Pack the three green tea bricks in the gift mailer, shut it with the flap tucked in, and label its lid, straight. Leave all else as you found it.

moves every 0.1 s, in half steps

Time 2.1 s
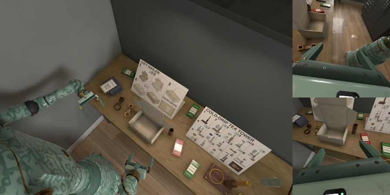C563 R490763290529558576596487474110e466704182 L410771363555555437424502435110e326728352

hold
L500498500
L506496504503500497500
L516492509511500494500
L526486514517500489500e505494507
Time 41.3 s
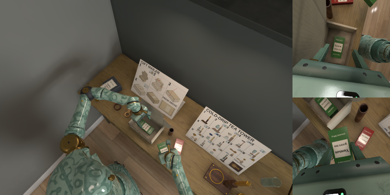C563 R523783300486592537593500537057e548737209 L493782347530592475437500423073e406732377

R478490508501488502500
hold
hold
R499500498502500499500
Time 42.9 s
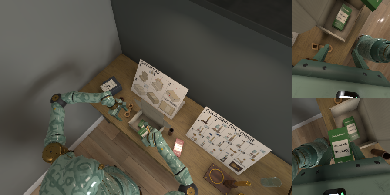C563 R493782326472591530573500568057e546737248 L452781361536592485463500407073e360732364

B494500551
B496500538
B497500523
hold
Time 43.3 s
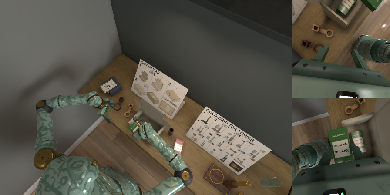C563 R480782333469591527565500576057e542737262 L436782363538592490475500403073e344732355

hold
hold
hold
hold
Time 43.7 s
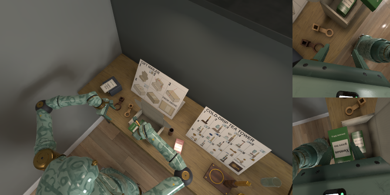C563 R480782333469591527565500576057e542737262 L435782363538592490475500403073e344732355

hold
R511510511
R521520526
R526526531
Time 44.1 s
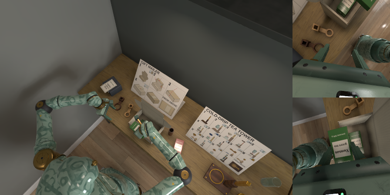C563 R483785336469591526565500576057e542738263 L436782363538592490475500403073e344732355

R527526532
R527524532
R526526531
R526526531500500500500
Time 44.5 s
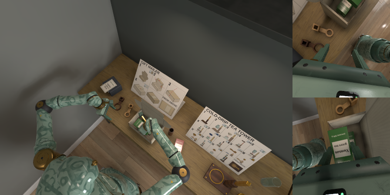C563 R489792344469591526565500576057e540740265 L436781363538592490475500403073e344732355

R526524531
R516514520
hold
hold
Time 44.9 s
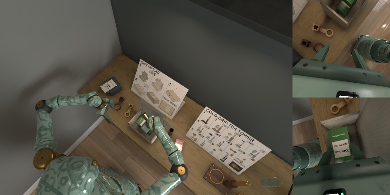C563 R492794347469591526564500576057e539742267 L436781363538592490475500403073e344732355

hold
R504516505
R509536512
R507552508
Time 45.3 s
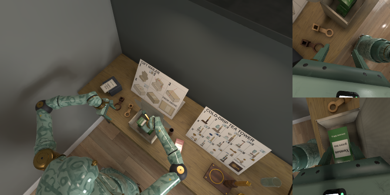C563 R493800349469591526564500577057e538744268 L436782363538592490475500403073e344732355

R503558503
R500552500
R499538498
R499520498
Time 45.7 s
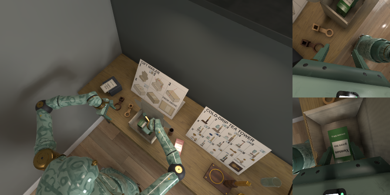C563 R493810349469591526564500576057e536750268 L436781363538592490475500403073e344732355

hold
hold
hold
R499502498500502500516 L519490510500506500494
R499496498 L538480522500514500486
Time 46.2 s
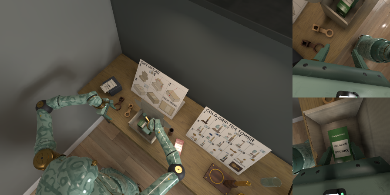C563 R493810349469591526565500576072e536750268 L437781364538592489473500404067e346732355

R500474500 L554472529501520502500
R499448498 L557470532501522502494
R497436493 L554470531502520499500
R498434488500498500494 L548474527502518499494
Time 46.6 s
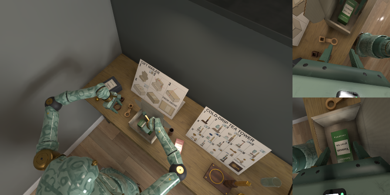C563 R493801348469591527565500576073e538746267 L449775371535592484459499409053e361728358

R509430473 L546476525502518499500
R523424459499500498493 L547476527502518499492
R534424449 L552474530503518501500
R539428445497500499496 L557470532503520501495
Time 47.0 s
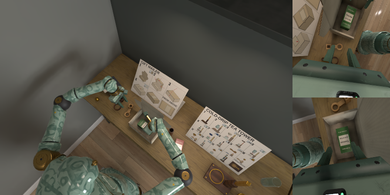C563 R497785341470592527565499576060e543737260 L459770377532593479446500416039e377724358

R537440450 L554472531500518500500
R531448458498498501494 L544476526500516500500
R531446458 L525486516502510499500
R534444455497500499494
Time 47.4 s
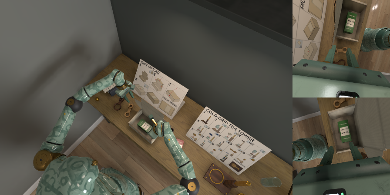C563 R505773331470592526565500576050e548731250 L468765383529592475436499423034e394720354

R543450462
R555462477497500499494
R577480499
R591492515499500498496
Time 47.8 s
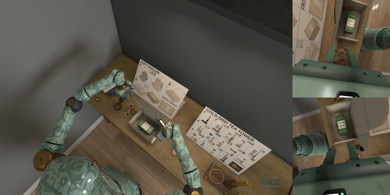C563 R517765326470592525565500576038e550726243 L468765383529593476437500423034e394720354

R584500520
R567502518499500498500
R537502512
hold
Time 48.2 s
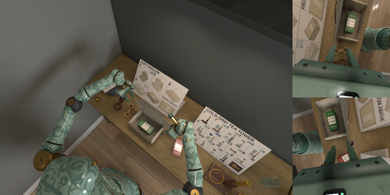C563 R532765330471592524565500576034e550725245 L469765383529593476437500423034e394720354

hold
R499498498
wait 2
R499500498
L497500499
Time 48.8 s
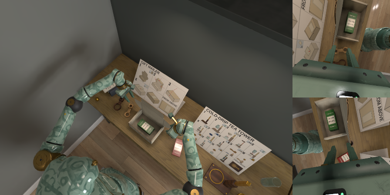C563 R532765330471593525565500576034e550725245 L468765383529593476437500423034e394720354

hold
hold
hold
B501500500
B505499500
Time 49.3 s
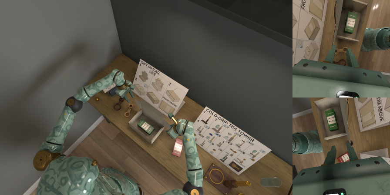C563 R532765330471593525565500576034e550725245 L468765383529593476437500423034e394720354

B509498500
B513497501
B514497501
B512497500
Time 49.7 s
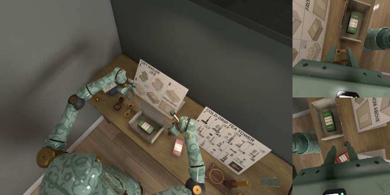C563 R535766334471593524565500576034e553725249 L472765387529593476437500423034e397720358

B509498500
hold
hold
hold
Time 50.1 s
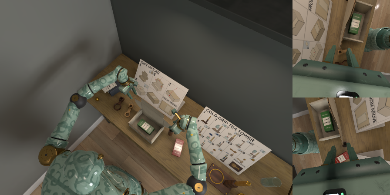C563 R537765336471593524565500576034e555725251 L473765389529593476437500423034e399720360

hold
hold
hold
hold
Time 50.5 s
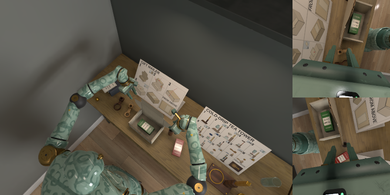C563 R537765336471593524565500576034e555725251 L473765389529593476437500423034e399720360

R493522505 L506522493
R488546513 L513544489
R487556516 L517556487
R488550513 L515550490
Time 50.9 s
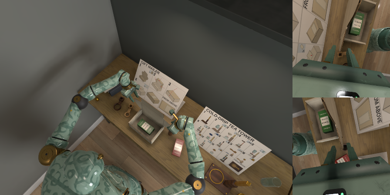C563 R534775339471593524565500576034e554729253 L476775387529593476437500423034e399725360

R491530505 L510530492
R496508501
hold
hold
R500498500500498500466 L499498498500500500466
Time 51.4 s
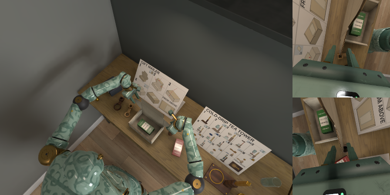C563 R534778339471593524565500576034e554731254 L477777387529593476437500423034e400727360

hold
R499498498500500500500
hold
R497500497500504500500 L497498499500498500500
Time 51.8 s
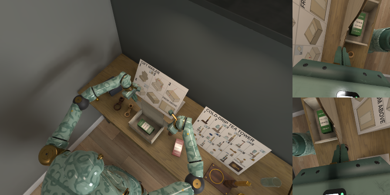C563 R534777339471593524564500577002e554731254 L477777386529593476437500423002e400727360

R493498494500516500500 L493498494500484500500
R490498491500530500500 L491498488501468502500
R487498488500536500500 L491498486501462502500
R487498488500538500500 L490498485500462500500
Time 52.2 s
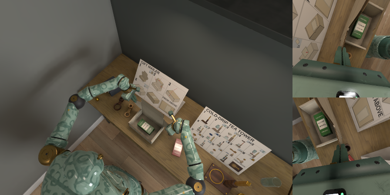C563 R532777338477593529578500563002e555732250 L476777385533593483453501412002e393728362

R486500490500538500500 L492498484498462501500
R486498492498538501500 L492498484498462501500
R486498492498538501500 L494498485498462501500
R485500493498538501500 L496498484498462501500
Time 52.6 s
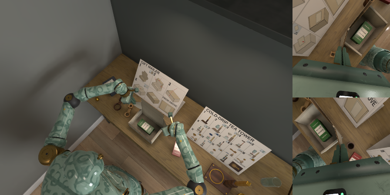C563 R529777336487593536594500535002e556733247 L474777381537593494483501401002e384728364

R485500493500538500500 L496498484498462501500
R485500495500538500500 L498498484498462501500
R484498497498538501500 L498498484499460503500
R484498497498538501500 L500498483499460503500
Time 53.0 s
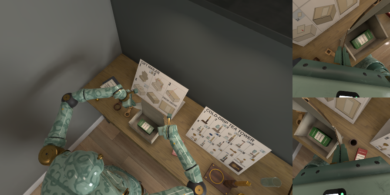C563 R526777335497593538599500510002e556733248 L474777378538593504509501400002e382728364

R484500497500538500500 L501500485498462501500
R485500499500536500511 L503500484500466500511
R481500501501522502500 L504498482499478498500
R475498503503506501512 L506498476499492498512
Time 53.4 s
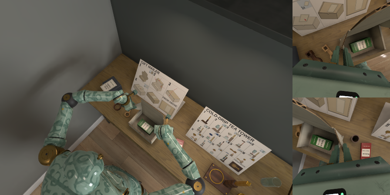C563 R522778335505592538599500486025e555733252 L475777374537592513532500405025e383727364

R472498504504496500500 L507500474500502496500
R470498505506490500512 L510500470500510496512
R472500504508482499500 L510500470502520493500
R472500506510474498510 L511500472503528490510
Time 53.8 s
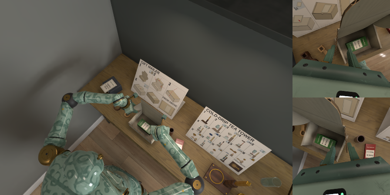C563 R517777336503591542600500493039e554733253 L477777369540591511525500403039e383728364

R474500505511470500500 L510500475502530489500
R478500504513468501500 L507500478500532487500
R487500499516466503500 L501500487499534485500
R498502494518466504500 L494502496499534481500
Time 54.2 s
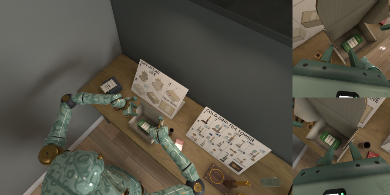C563 R513778337492586550599500516049e555737249 L478777366550587501502500400049e379732364

R512502487518466504500 L484502508499534479500
R525504480519466506500 L476504522497534480500
R536506478518466508500 L472506534495534481500
R545508477516466509500 L472508540495532481500
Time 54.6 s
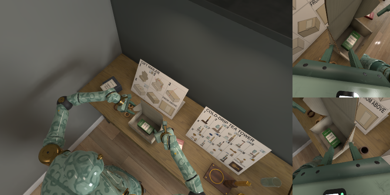C563 R519779333472577557590500544049e558741232 L473778371562577483474500403048e368741364

R551508483519468510500 L475508548493532481500
R553506488519468510500 L480506550491534482500
R551504498517468511500 L490506548491532482500
R548504508516468513497 L501506547491532482497
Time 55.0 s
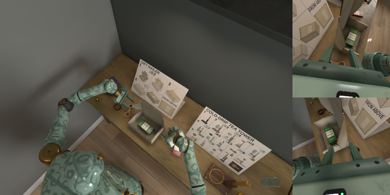C563 R529780331455568558579500562049e558743227 L469780380565568466454499411048e371744363

R539502517516468513500 L511504541491532482500
R529500519516470513500 L516500532491530482500
R518498513510480509500 L511498519494518489500
L504496505499506496500
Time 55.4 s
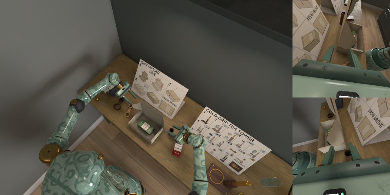C563 R536781335437557553565501576046e557747235 L472780387564557448437500422045e388744362

R497496499 L497498499
hold
hold
hold
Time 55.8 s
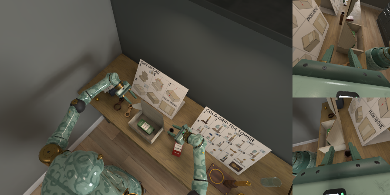C563 R536781335437558553564500576046e557747235 L472780387564557448437500422045e389744362

hold
R475498514 L516498479
R452498531 L538498458
R434500546e495504538 L555500443
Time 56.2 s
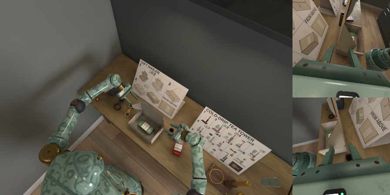C563 R531781338437558552564500576046e556748237 L476780383564557448437500422045e389745362

R427498555e492504548 L566498437
R432498547e490506542 L557498440
R444498532e492506531 L540498448
R467498521e494502519 L525498471
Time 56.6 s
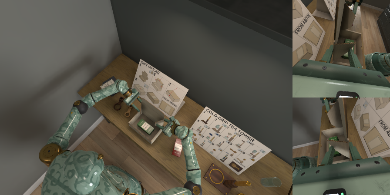C563 R516781348437558552564501577046e554748247 L488780371563558448437500422046e392747361

R493498515502502499480 L517500494500500500480
R508498514 L514500510
R511500513 L512500515
L507498508
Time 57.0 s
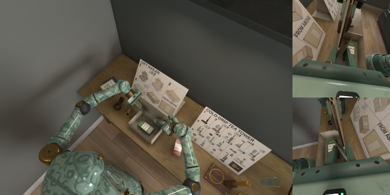C563 R517781351438557553565500576026e553748249 L491780372563557448437500423026e397746360

R503500503500500500500
hold
R499500498500500500474 L500498500500500500490
L500498500500500500490
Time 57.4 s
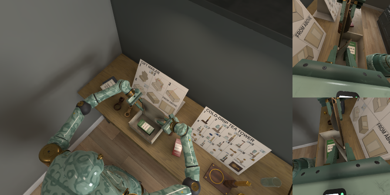C563 R517781351437557553565500576013e553749250 L491780372563558448437500423017e398746359

L499500498500498500490
L498500501500498500492
L499500498500500500495
hold
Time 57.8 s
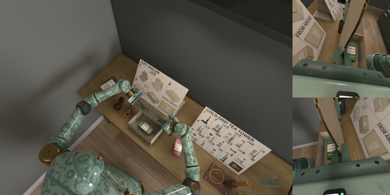C563 R517781351437557552564500577007e553749250 L491780372563558448437500423008e398746359

hold
hold
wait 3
R501498497500502500533
R505498485
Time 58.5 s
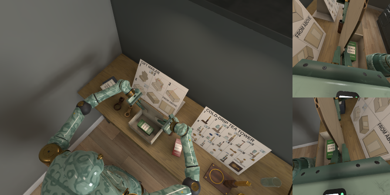C563 R517781351437557552564500577022e553749250 L491780372563558448436500423007e398746359

R513498467
R540500453
R565494452499502498494 L500500500
R573474479492500490500
